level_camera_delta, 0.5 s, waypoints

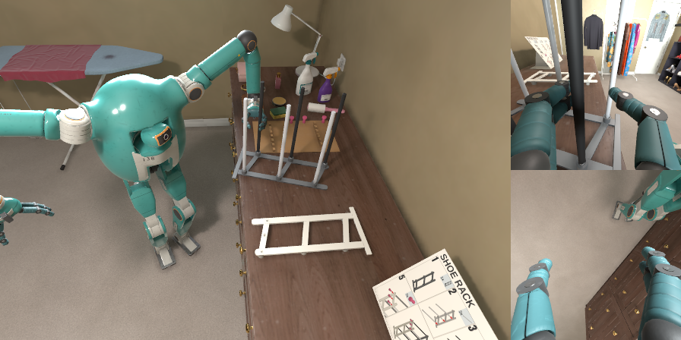R -711 886 566, 6 98 17, 69 -17 70, 126, tips 0 -75 146, 12 74 147, -12 74 147. L 35 904 1148, 3 6 -100, -100 1 -3, 37, tips 0 28 145, 12 -27 147, -12 -27 146. Base. Camera 1105, 3 72 69, 100 -4 0

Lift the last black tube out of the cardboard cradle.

R500500500499501500500i500500500m500500500 L500500500500500500499t500500500i500501500m500501499 B520460630
